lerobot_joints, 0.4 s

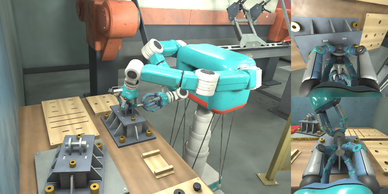R joints 109 4 -110 102 -150 106 93, 483 35 98, 99 -8 -13, -15 -70 -70, 17, tips 0 -15 122, 17 0 122, 0 15 122, -14 0 122. L joints 94 26 -72 51 -72 81 -6, 586 34 114, -2 -35 -94, 66 -70 25, 32, tips 0 23 123, 23 0 123, 0 -23 123, -23 0 123. Torso joints 401. Base. Camera 1026 888 616, -49 -76 -43, -86 51 7
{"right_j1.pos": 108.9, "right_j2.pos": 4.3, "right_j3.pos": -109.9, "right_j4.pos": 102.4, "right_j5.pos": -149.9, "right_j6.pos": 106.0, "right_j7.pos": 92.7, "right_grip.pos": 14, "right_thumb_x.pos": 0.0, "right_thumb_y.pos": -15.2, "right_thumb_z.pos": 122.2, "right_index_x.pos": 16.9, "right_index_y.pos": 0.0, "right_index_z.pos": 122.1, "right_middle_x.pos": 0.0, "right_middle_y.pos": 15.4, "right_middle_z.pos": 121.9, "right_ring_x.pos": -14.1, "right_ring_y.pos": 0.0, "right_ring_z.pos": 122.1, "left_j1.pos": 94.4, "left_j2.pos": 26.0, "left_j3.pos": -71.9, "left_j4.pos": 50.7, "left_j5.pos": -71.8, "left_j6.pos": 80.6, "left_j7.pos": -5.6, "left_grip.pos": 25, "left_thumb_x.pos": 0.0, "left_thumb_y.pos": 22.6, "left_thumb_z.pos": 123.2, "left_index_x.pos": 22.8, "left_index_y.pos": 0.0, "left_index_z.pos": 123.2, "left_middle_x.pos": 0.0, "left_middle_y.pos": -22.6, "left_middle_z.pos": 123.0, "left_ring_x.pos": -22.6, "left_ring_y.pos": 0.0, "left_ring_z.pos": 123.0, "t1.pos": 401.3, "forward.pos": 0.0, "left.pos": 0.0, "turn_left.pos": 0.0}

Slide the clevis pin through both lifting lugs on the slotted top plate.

{"right_j1.pos": 108.7, "right_j2.pos": 4.7, "right_j3.pos": -110.3, "right_j4.pos": 101.2, "right_j5.pos": -150.5, "right_j6.pos": 104.5, "right_j7.pos": 92.2, "right_grip.pos": 2, "right_thumb_x.pos": 1.0, "right_thumb_y.pos": 6.0, "right_thumb_z.pos": 109.1, "right_index_x.pos": -16.0, "right_index_y.pos": 1.0, "right_index_z.pos": 96.3, "right_middle_x.pos": 4.0, "right_middle_y.pos": -15.6, "right_middle_z.pos": 99.9, "right_ring_x.pos": 13.9, "right_ring_y.pos": 1.0, "right_ring_z.pos": 103.1, "left_j1.pos": 94.4, "left_j2.pos": 26.0, "left_j3.pos": -71.9, "left_j4.pos": 50.8, "left_j5.pos": -71.8, "left_j6.pos": 80.6, "left_j7.pos": -5.5, "left_grip.pos": 26, "left_thumb_x.pos": 0.0, "left_thumb_y.pos": 22.6, "left_thumb_z.pos": 123.3, "left_index_x.pos": 23.0, "left_index_y.pos": 0.0, "left_index_z.pos": 122.7, "left_middle_x.pos": 0.0, "left_middle_y.pos": -22.6, "left_middle_z.pos": 122.6, "left_ring_x.pos": -22.6, "left_ring_y.pos": 0.0, "left_ring_z.pos": 122.6, "t1.pos": 401.3, "forward.pos": -0.1, "left.pos": 0.0, "turn_left.pos": 0.0}
